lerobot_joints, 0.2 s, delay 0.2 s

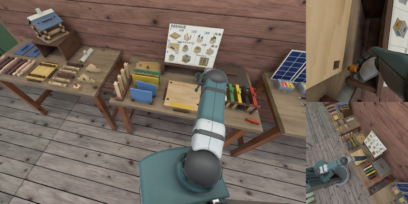R joints 28 76 64 -16 -59, 732 -375 50, 19 -68 -71, 96 27 0, 10, tips 15 29 124, 16 65 125, 6 44 66. Torso joints 689. Base. Head -9 55. Camera 11 161 870, 56 -9 -82, -16 -99 0
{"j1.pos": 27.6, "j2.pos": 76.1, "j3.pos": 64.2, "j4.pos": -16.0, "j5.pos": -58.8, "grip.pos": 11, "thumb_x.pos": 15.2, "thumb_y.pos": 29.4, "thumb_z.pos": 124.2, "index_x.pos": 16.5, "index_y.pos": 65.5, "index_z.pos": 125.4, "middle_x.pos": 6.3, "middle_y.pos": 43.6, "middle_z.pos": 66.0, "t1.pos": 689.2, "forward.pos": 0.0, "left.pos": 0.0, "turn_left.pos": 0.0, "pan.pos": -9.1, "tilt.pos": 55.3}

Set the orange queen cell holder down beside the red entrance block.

{"j1.pos": 29.8, "j2.pos": 60.8, "j3.pos": 81.1, "j4.pos": -17.5, "j5.pos": -59.0, "grip.pos": 0, "thumb_x.pos": 17.5, "thumb_y.pos": 52.7, "thumb_z.pos": 116.2, "index_x.pos": 19.1, "index_y.pos": 42.5, "index_z.pos": 117.3, "middle_x.pos": 6.3, "middle_y.pos": 43.6, "middle_z.pos": 63.7, "t1.pos": 689.1, "forward.pos": 0.0, "left.pos": 0.0, "turn_left.pos": 0.0, "pan.pos": -9.1, "tilt.pos": 55.3}
